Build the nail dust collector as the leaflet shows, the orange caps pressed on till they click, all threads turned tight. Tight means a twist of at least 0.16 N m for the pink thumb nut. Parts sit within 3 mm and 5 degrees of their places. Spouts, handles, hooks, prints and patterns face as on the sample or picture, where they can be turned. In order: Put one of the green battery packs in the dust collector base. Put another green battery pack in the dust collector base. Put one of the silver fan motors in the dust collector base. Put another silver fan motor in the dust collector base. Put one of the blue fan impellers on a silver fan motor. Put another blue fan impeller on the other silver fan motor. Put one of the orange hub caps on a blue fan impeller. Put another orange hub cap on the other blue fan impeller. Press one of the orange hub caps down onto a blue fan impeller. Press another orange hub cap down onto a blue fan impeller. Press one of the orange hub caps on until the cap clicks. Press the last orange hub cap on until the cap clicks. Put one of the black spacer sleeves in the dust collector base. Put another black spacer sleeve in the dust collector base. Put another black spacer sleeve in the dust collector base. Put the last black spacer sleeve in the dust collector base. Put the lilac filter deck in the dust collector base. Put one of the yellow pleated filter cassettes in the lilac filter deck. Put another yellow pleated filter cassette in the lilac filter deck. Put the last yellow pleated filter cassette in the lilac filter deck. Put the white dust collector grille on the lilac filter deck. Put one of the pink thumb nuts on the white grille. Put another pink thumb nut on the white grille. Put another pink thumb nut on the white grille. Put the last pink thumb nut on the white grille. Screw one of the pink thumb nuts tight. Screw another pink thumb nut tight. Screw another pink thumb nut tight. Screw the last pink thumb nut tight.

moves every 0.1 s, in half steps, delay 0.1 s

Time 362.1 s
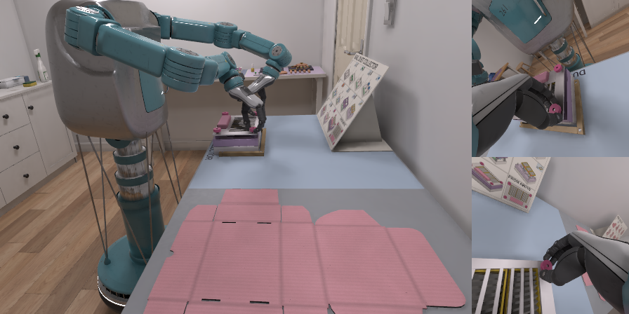C523 R508577508500600501569501427018t514530624i524563625m506563624e465521456 L512577557500600499592500539019t516472624i524439625m506438625e486509610

R502498497497518501500t500499500i500501500m500501500e510484514 L498500499501516498500t499500500i500499500m500499500
R501496498t501499500i500502500m500502500 L498496499t499501500i500498500m500498500
R501494498500486500500t501499500i500503500m500503500e503476488 L499494497503486499500t499501500i500497500m500497500
R501496498502452501500t501499500i500503500m500503500 L501496498502454501500t499502500i500497500m500496500e498492544
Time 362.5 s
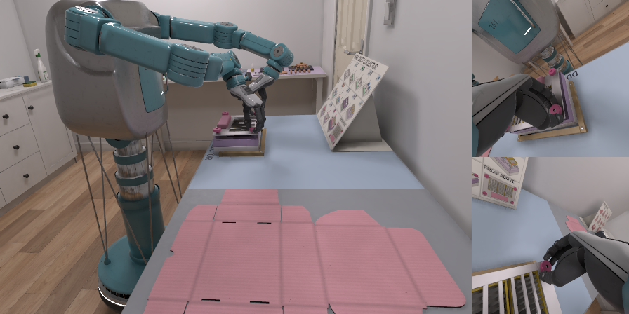C523 R508577508500600500559500419022t513527625i524564625m506564624e467520461 L512577557500600499596500528023t517475625i524437625m506437625e486509605

R498498499501424503500t501498499m500503500 L501498498500424500500t499503499i500497500m500496500
R497500501499406502500 L499500502500408500500
R500500500500400500500 L499500502500404500500t499500500i500496500m500498500e479490600
R498500499500402500500t500499500i500501500 L502500501500404500500
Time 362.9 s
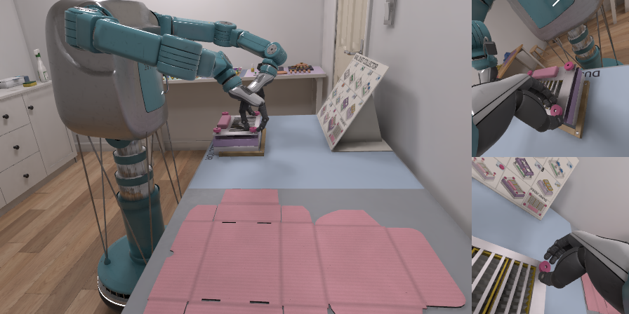C523 R508576508500600500593500464027t514525624i524567625m506568624e465514450 L512576557500600500567499574029t516478624i524434625m506432625e485508618

R498500499502406501500i500502501m500501501 L500500500499408502500m500499500e477474578
R500502500502412501500 L499500502497414501500t500499500
R500500500502420501500 L502500501498422499500
R500498500502428501500t501500501m500501500e484466476 L500500500500430500500
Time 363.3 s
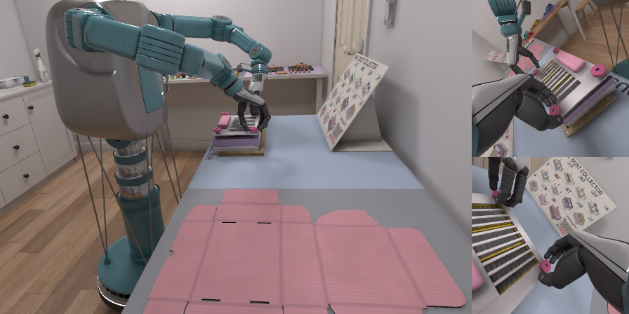C523 R508577508500600499596500529029t514524624i524569626m506569625e457508436 L512576557500600501508499600030t515476625i524431625m506431625e481503635

R500500500502436501500 L500500500500436500500
R503500499503444499500 L500498500499444502500
R501502498500450500500 L497500498499452502500e499478502
R501500498500450500500 L497500498499452502500e492524516
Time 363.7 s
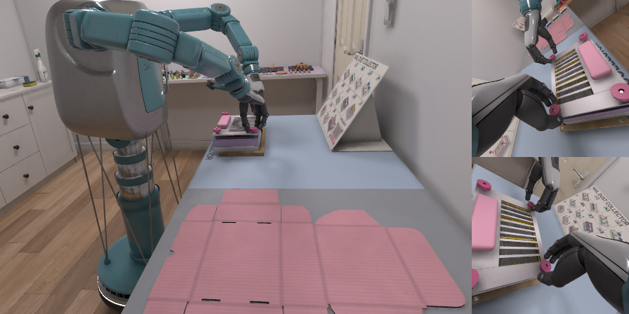C523 R508576508500600500573500568030t515524625i524569626m506570625e456502433 L512576557500600501465499594030t515476624i524431625m506431625e480492637

R500500500500448500500 L500500500500448500500
R502498501500446500500 L503500502498444499500
R502500501500440500500e500548504 L503500499500436500500
R500500500500430500500 L503500499500428500500
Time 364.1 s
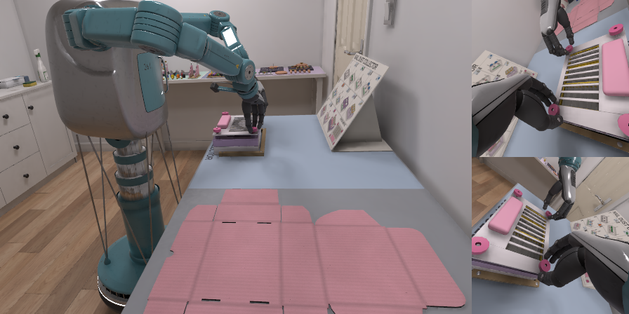C523 R508576508500600499543501590030t515524625i524569626m506570625e457498435 L512577557499600500433499574030t515476624i524431625m506431625e478499640

R497502498500422500500 L503498499501420498500
R499498502500418500500 L503500499498414499500
R499500502502412501500 L500500500500410500500e522532443
R499500502500406500500 L500500500500406500500
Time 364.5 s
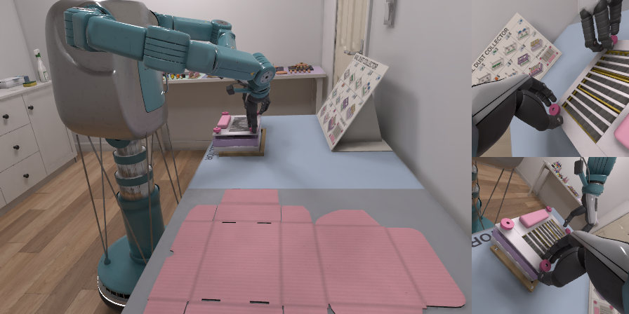C523 R508576508500600500488500599030t515524625i524569626m506570625e460509440 L512576557500600499403500523030t515476624i524431625m506431625e480508635

R500502500500402500500e545506590 L500500500502400501500e525522416
R500500500500400500500 L500502500502398501500e519518410
R500498500498404499500 L500502500503404499500
R500500500498414499500t500504500i500497500m500498500 L499502502502414501500t500497500i500502500m500501501e511508427
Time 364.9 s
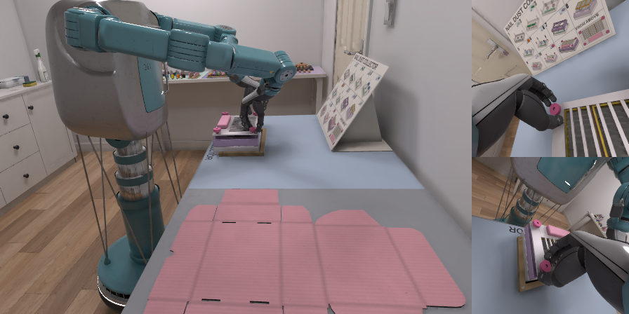C523 R508576508499600501426499567030t515524625i524569626m506570625e469511458 L512576557500600499411500454030t515476624i524431625m506431625e484513619

R501504498498446499500t500506500i500494500m500495500 L499504502502446501500t500495500i500505500m500504501e509490452
R501508498m500495500 L500506500t500495500i500505500m500505500
R501506498497496498500t500503499i500498499m500500499 Li500501499m500502499e503492492
Ri500499500m500498500 L498504499500500500500t500491498i499504499m500503498
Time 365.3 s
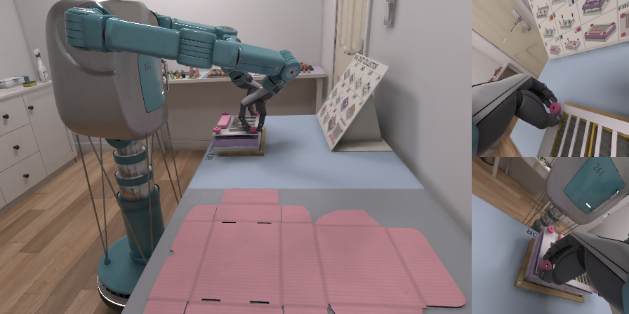C523 R508577508500600501409499541021t515529625i524564626m506565625e472511471 L512577557500600500431500428022t515472624i524434626m506435625e485513609

Lt501483495i499509498m500507497
Rt500506498i500497499m500498499 Lt502478491i498513496m500511495
Rt501512497i499494498m500496498 Lt502482493i499511497m500509497
R500500500500516500500t501515496i499493498m500495498 L500500500500516500500t502487496m499507498
R500500500500550500500t501516496i499492498m500494498 L501500498500550500500t502486496m499507498
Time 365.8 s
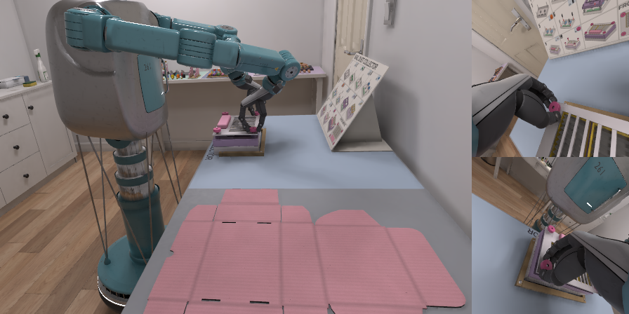C523 R508577508500600500408500540018t516530624i524563625m506565625e472511471 L512577557500600500431500428016t515467623i524435625m507436624e486513609

R500500500500582500500e476500411 L501500498500582500500t502486496i498510498e497470560
R500500500500598500500t501514496m499493498 L501500498500600500500
R500500500503602499500t501512496i498494498m499495498e455494396 L499500497499606502500e484462585
R500500500503602499500t501509498i498495499m500496499 L498500499499604502500
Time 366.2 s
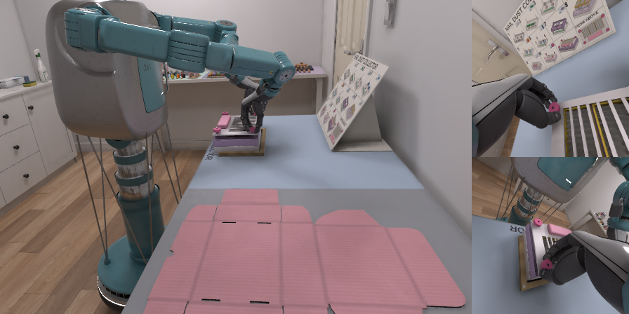C523 R508577508500600499440501580017t515531624i524562625m506565625e468511455 L512577557500600501404500471017t515468624i523435626m506437624e485508620

R500500500502596501500t501507498i499496499m500497499 L497500498497598501500t502488496i499507497m500505498e477466573
R502500501502588501500 L498500496497592501500t502490497i500507498m500504499
R503500499501580498500t501507498i499497499m500498499e474466455 L498500496499584502500t502492498i500506498m501503499
R503500499501572498500t500506499i499497499 L498500496499576502500t503489497i499507498m501504498
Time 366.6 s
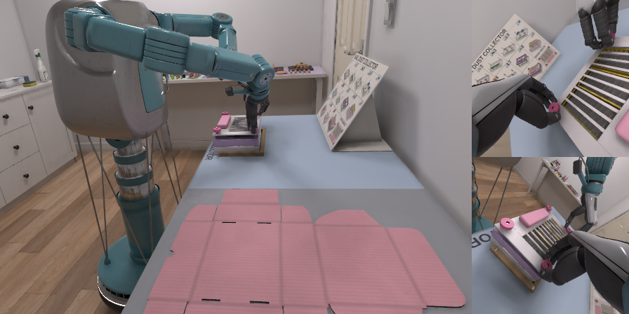C523 R508577508499600499505501600018t515530624i524563625m506565625e459509439 L512577558500600500409500542017t514468624i523435625m506437625e481501635

R503500499500568500500 L496500495499570502500m500505498e500454500
R503500499500564500500t500509498i499495499m500496499e495472490 L496500495499564502500e506450487
R501500498500556500500e490502489 L496500495499558502500t503487496i499508498m500506498e508452477
R501500498503548499500t500508498i499496499m500497499 L496500495499548502500t504486496e509464475
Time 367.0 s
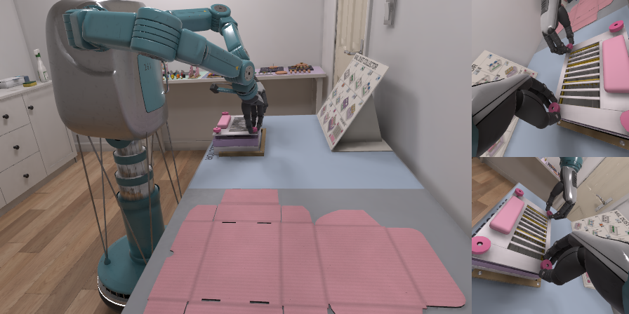C523 R507577508500600499552501585018t515530624i524563625m506565625e457501434 L512577558500600501442500581018t514469624i523435625m506436625e480492637

R503502499501542498500t501506498i500497499m500498499 L498500496500538500500e506486483
R503502499500542500500t501504499i500498499m500499500 L499500494500538500500t504487496e498534511
R503500499500548500500t501503499 L499500494501546503500
R501500498500558500500t501506499m500498499 L496500495501556503500t502488497i499506499m500503499
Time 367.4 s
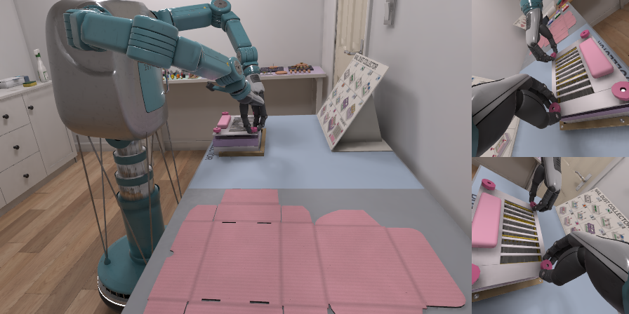C523 R507577508500600500577500564019t515530624i524563625m507565625e455505433 L513577558501600501470500596017t515469624i523436625m506438624e481490635

R501500498500570500500t501509498i499496499m500497499 L495500497499566502500t502489497
R503500499498578499500t501510498m500496499e519532533 L495500497499574502500i499505498m500502499
R503500499498586499500i499495499 L495500497501584503500t501491497
R502500497500594500500i499496499e534530559 L495500497501592503500t501493498i500504499m500501500e524528428
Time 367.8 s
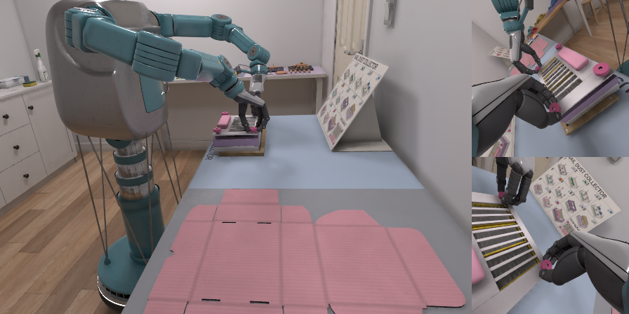C523 R507577508500600500598500521018t515530624i524562625m507564625e456512436 L513577558502600500516499599018t516470624i523436626m506438625e481503635

R502502497500602500500t501507498i499498499m499498499e539528572 L495500497501600503500t501491498i500505499
R501502498498606499500t501506498m499499499e542524583 L495500497501602503500t502485496i499507498m500504499
R501500498498600499500t501505499i499499500m500500499 L495500497502598504500m500505498
R499500497497588501500t501503499i500499500m500501500e525516573 L495500497502588504500t501489497i499505499m500503499
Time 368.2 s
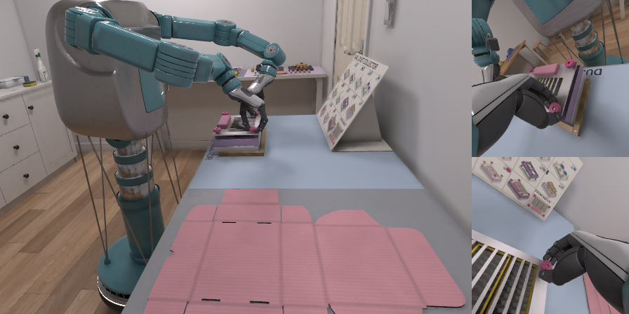C523 R508577508500600501587500452019t515529624i524562625m506564625e464518450 L513577558502600499576499566018t516470624i524436625m506438625e485508618

R499500497499558502500t500501500i501500500m500500501e518498547 L495498497502558501500t500497499i500502500m500501500
R501500498499526502500t501500500 L494498498502526501500t500501500i500499500m500499500
R500496500t500499500i500501500m500501500e507486507 L494496498t499501500i500499500m500498500
R500494500500494500500t501499500i499502500m500502500e507480497 L497494498501496503500t500501500i500498500m500497500
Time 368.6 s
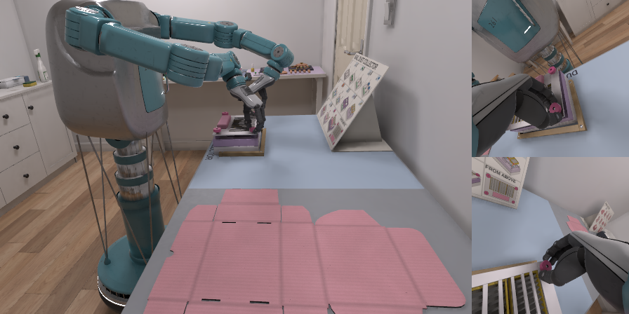C523 R508577508500600500558500419021t515527625i524562625m506564625e467519461 L513577557501600499596499528020t516471624i523436625m506438625e487509604

R500496500500466500500t500498500i499503500m500503500e498474473 L498494499502466501500t500501500i500497500m500496500
R498498499500434500500t500497500i500504500m500504500 L498496499500434500500t500502499i500497500m500496500
R498500499500412500500m500502500 L497498501500412500500e489492595
R499500502500402500500 L499500502499404502500
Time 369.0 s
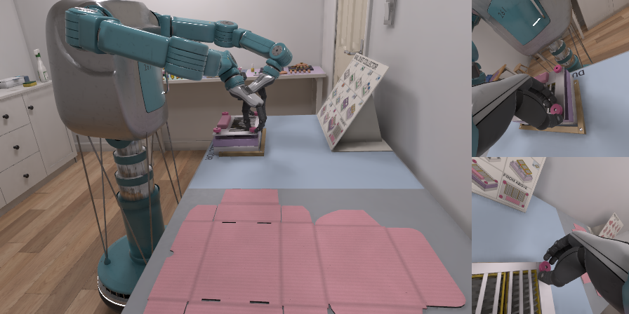C523 R508576508500600500576500435026t515525625i524565625m506567625e467515456 L512576557501600500587499549026t515475624i523433625m506433625e486508611

R500500500500402500500i500502500 L500500500499404502500i500499500e475484595
R500500500502404501500m500501500 L500498500497406501500m500499500
R500500500502408501500 L500498500498412499500t500500501e479468567
R500500500502414501500i500501500 L500500500500418500500
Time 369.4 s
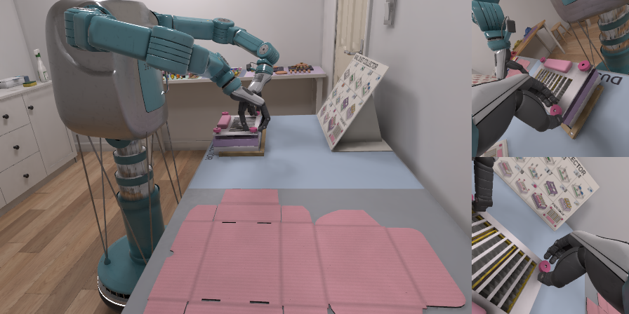C523 R508577508500600499600500500030t515524625i524568625m506569625e460509441 L512576557500600501536499593029t515475624i523431625m506432625e482505630

R500500500502422501500t500501500 L500500500499424502500
R500498500502430501500 L501500498497430501500e500428500
R500498500503442499500 L500500500498442499500
R501500498501454498500 L497498501499454502500e506436475
